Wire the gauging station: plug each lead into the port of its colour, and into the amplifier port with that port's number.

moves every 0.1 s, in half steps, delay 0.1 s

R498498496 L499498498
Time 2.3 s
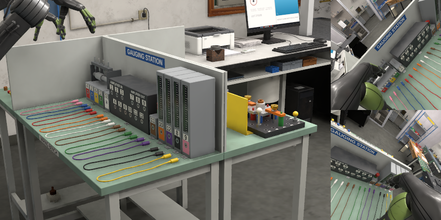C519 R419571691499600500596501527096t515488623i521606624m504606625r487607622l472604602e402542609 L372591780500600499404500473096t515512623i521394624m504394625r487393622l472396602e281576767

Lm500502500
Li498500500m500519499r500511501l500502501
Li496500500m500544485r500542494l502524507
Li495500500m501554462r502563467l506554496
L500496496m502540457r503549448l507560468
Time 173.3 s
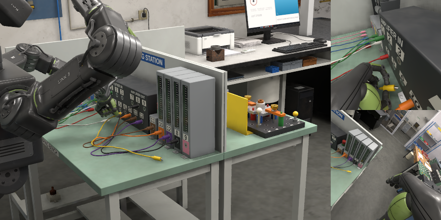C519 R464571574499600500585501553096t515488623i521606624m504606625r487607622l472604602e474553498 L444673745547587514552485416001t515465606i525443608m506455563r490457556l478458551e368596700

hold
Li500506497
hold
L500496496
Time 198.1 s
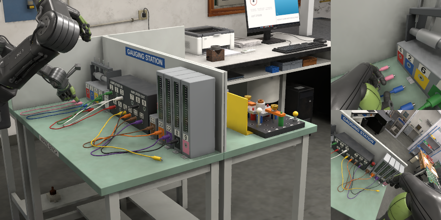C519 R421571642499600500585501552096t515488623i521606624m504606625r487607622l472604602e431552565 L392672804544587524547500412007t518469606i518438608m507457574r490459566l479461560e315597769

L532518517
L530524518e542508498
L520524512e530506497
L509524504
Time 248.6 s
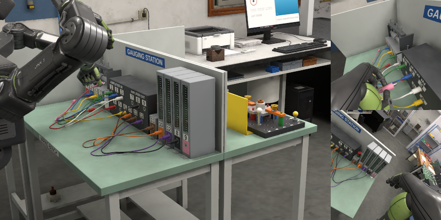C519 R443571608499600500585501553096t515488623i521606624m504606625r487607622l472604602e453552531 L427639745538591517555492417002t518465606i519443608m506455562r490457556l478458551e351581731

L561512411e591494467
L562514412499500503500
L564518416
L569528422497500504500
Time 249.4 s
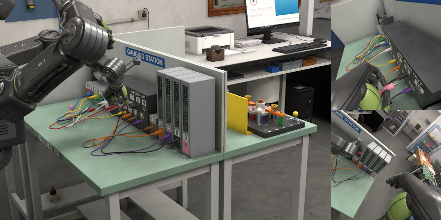C519 R443571608499600500585501553096t515488623i521606624m504606625r487607622l472604602e453552531 L459652709533594514555493417002t518465606i519442608m506455562r490457556l478458551e389586713

L544528506501502502500t501490495i502510494
L522514511t501488494i502511493
L503502505500500500500t502487493i503512492
L496496502499500498500t501489494i502511493
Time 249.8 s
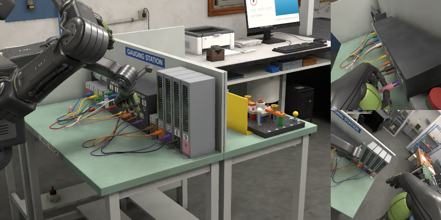C519 R443571608499600500585501553096t515488623i521606624m504606625r487607622l472604602e453552531 L467657709531594514555494417002t518465606i518443608m506455562r490457556l478458551e397591705

Lt501493497i502507496
Lt501495498i501506497
hold
L495498498
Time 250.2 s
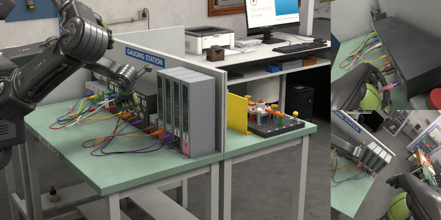C519 R443571608499600500585501553096t515488623i521606624m504606625r487607622l472604602e453552531 L467657709532594513555493417002t518465606i519442608m506455562r490457556l478458551e396591705

L485498492
L475498486
L471498484
L475498486
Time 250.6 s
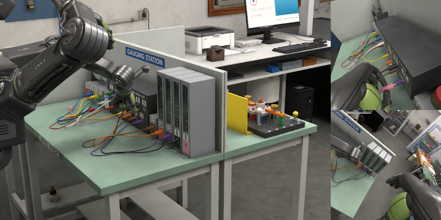C519 R443571608499600500585501553096t515488623i521606624m504606625r487607622l472604602e453552531 L463657707532594513555493417002t518465606i518442608m506455562r490457556l478458551e395591707

L485498492
hold
hold
hold
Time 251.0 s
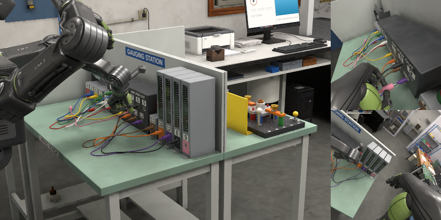C519 R443571608499600500585501553096t515488623i521606624m504606625r487607622l472604602e453552531 L461657706532594513555493417002t518465606i518442608m506455562r490457556l478458551e394590708

hold
hold
L496498500
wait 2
L506498508498500501500
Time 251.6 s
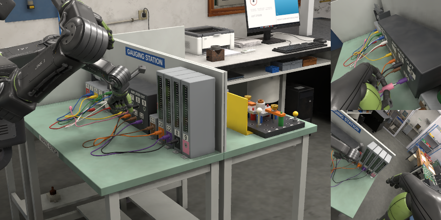C519 R443571608499600500585501553096t515488623i521606624m504606625r487607622l472604602e453552531 L461657706532594513555493417002t518465606i518442608m506455562r490457556l478458551e394590708

L516498514499502503500
L520498516499502503500
L520498516499502503500
L519498515498504501500
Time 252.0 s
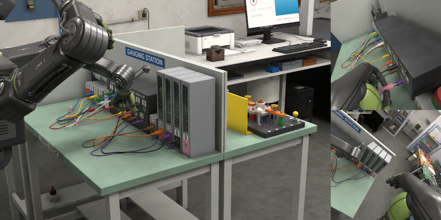C519 R443571608499600500585501553096t515488623i521606624m504606625r487607622l472604602e453552531 L464657709530595512554493416002t518465606i518442608m506455562r490457556l478458551e395591707

L519498515498504501500
L516498514
L512496510t499494497
L508496507500500500500
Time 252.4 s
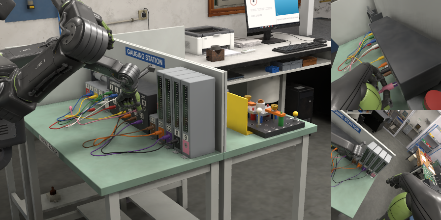C519 R443571608499600500585501553096t515488623i521606624m504606625r487607622l472604602e453552531 L469657712529595510553493415002t518465606i518442608m506455562r490457556l478458551e397592705

L507498505
L505498504t501494498i501507496
Lt503493497i502509495
Lt503491496i502510494
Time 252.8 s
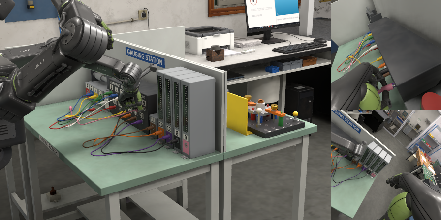C519 R442571608499600500585501553096t515488623i521606624m504606625r487607622l472604602e453552531 L470657712529595510553493415002t515465606i518442608m506455562r490457556l478458551e398592704

Lt503490495i502511493
L504498503t503488494i503513492
L506498503
L506498503
L506498503
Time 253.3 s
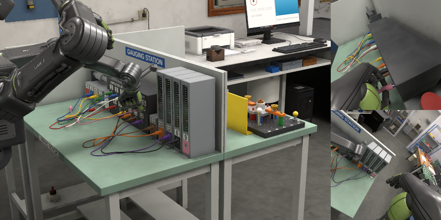C519 R443571608499600500585501553096t515488623i521606624m504606625r487607622l472604602e453552531 L470657712529595510553493415002t515465606i518442608m506455562r490457556l478458551e398592703

hold
hold
L506498503
L507498505
L510496506
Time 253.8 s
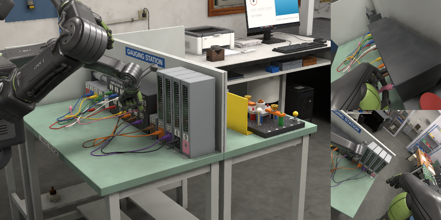C519 R442571608499600500585501553096t515488623i521606624m504606625r487607622l472604602e453552531 L470657712529595510553493415001t515465605i518442608m506455562r490457556l478458551e399593703

L511496508
hold
hold
hold
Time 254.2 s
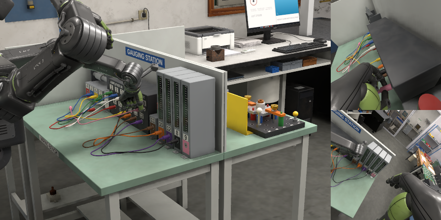C519 R442571608499600500585501553096t515488623i521606624m504606625r487607622l472604602e453552531 L471657713529595510553493415001t514464605i518442608m506455562r490457556l478458551e399593702

L502498504t503494498i501507496
L496498502t499500500i500501500
L496498502500498500500t500502500i500498500
Lt500504500i500496500
L496500497503500494500
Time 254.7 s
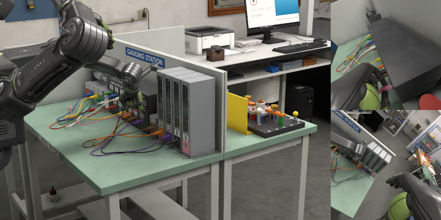C519 R443571608499600500585501553096t515488623i521606624m504606625r487607622l472604602e453552531 L471657713529595511553493416003t513465606i518441609m506455562r490457556l478458551e399592703

L494502497509500486500t500501500
L491502496511498483500t501500500i500499500m500501502r500501501l500501501
L491502496512498480500m500501503r500501502
L492504498510498481500i499499500l500500501
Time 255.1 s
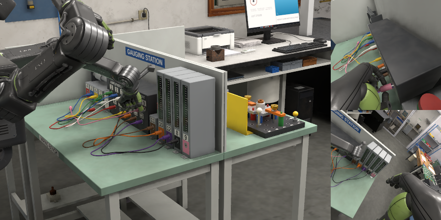C519 R443571608499600500585501553096t515488623i521606624m504606625r487607622l472604602e453552531 L471658713537592516553493416007t514468605i518438608m506455563r490457556l478459551e397592705

L494504497507498487500l501500501
L495502498503500494500
hold
hold
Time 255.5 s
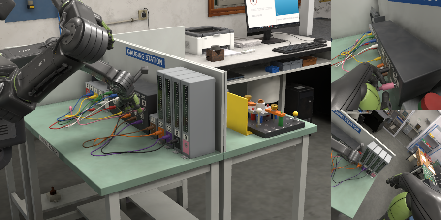C519 R443571608499600500585501553096t515488623i521606624m504606625r487607622l472604602e453552531 L470658712545587522554493416007t514468605i518437608m506456565r490458558l478459552e396593707

hold
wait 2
L499496503
hold
Li500499499
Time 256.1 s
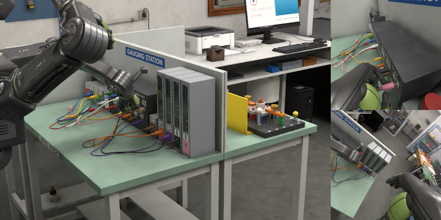C519 R443571608499600500585501553096t515488623i521606624m504606625r487607622l472604602e453552531 L470658712545587521553493416007t514468605i518437608m506456565r490458558l478459552e395592707

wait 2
L496496505t503496501i500504500m500501509r500502508l500502507
Li500504501
L496496505i500504501m500500507
Lt501500499i500501499
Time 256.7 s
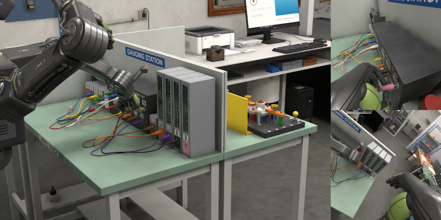C519 R443571608499600500585501553096t515488623i521606624m504606625r487607622l472604602e453552531 L470658713545586522554493416003t516466606i518440608m506457572r490460564l478461558e395592707

Lt501495496i501506496m500499498r500500498l501499499
Lt502490494i502510494m500500497r500500497l501499497
Lt502488494i502512494m500500497r500500497
Lt502488494m500500497r500500497l501500498
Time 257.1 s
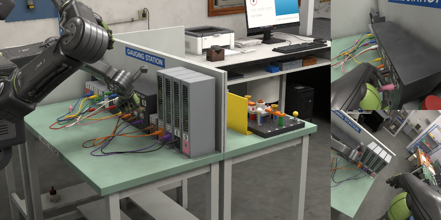C519 R443571608499600500585501553096t515488623i521606624m504606625r487607622l472604602e453552531 L470658713545586522553493416002t517466605i518441607m506456573r490460565l479461558e395592707

Lt502487494m500500497r500500497l501500498
Lm500500497l500500498
Lt503485492i503513492m500500497r500500497l500500498
L503496501t503482489i503516490m500500497l500500498
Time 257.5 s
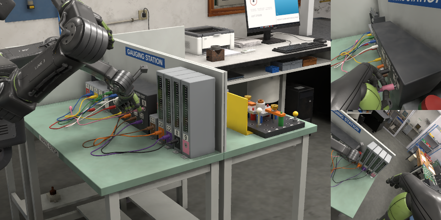C519 R443571608499600500585501553096t515488623i521606624m504606625r487607622l472604602e453552531 L470658713545586521553493416001t517465606i518442607m506457568r490460561l479460555e395592707

L509496500i504517489m500500497r500499497l500499498
L512496501494500494500t504481489i504518489m500500497l500499498
L514494504488500490500m500499498
L515494508485500490500
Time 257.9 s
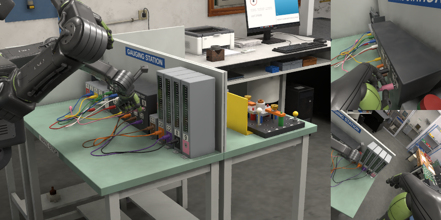C519 R442571608499600500585501553096t515488623i521606624m504606625r487607622l472604602e453552531 L470658713546586520553491416000t516464605i518442607m506456564r490459557l478459552e395592707

L516496509489500492500m500499499r500499499l500499499
L519496510503500501500
L520496512516502509500
L519496510523502513500r499498499
